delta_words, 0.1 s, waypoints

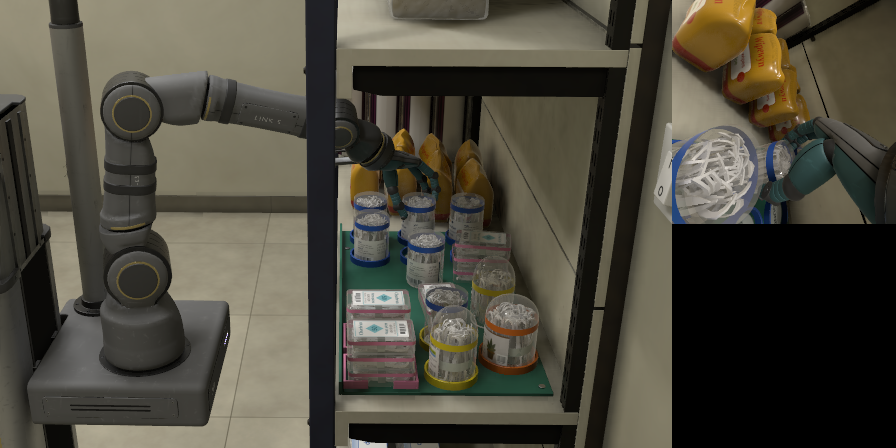R 138 565 1377, 36 92 -12, 70 -18 69, 56, tips 12 5 104, 18 73 106, 3 74 105. Base. Camera 631, 0 40 92, 100 0 0

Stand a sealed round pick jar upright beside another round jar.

R right 10 up 21 near 15 open 13t500492500i500508500m500507500 B500500500
